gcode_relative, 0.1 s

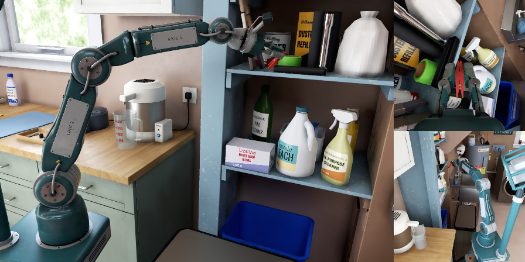R 249 -626 1385, 33 -89 -30, -79 -9 -60, 12. Base. Camera -725 -519 1459, 94 13 -33, 15 -99 2

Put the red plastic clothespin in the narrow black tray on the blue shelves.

G91 G1 X0.8 Y-0.3 Z0.3 A-0.4 B0.0 C-0.1 S0.0
